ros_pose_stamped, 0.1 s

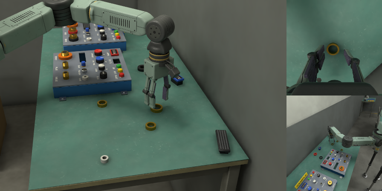R 765 -166 44, 0 0 -100, 99 16 0, 56. Base. Camera 220 -1000 664, 43 74 -52, 87 -50 1
pose: {position: {x: 0.7646, y: -0.1655, z: 0.0440}, orientation: {x: 0.650, y: 0.760, z: 0.000, w: 0.001}}
gripper: {position: 0.0560}
base: {forward: 0.0000, left: 0.0000, turn_left: 0.000}

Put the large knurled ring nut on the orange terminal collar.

pose: {position: {x: 0.7619, y: -0.1655, z: 0.0380}, orientation: {x: 0.650, y: 0.760, z: 0.000, w: 0.001}}
base: {forward: 0.0001, left: 0.0000, turn_left: 0.000}
